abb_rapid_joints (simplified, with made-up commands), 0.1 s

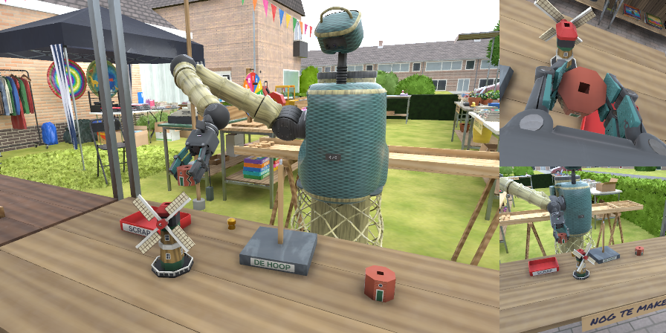R joints 154 57 24 130 -130 -48 88, 725 -340 199, 79 -4 -61, -5 -100 -1, 57. Torso joints 460. Camera 1470 169 437, -89 -37 -25, -38 92 -2
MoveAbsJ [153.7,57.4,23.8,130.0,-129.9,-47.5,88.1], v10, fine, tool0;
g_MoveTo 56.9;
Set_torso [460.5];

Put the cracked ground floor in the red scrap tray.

MoveAbsJ [154.5,63.4,19.0,129.3,-134.5,-47.5,85.7], v400, fine, tool0;
g_MoveTo 45.9;
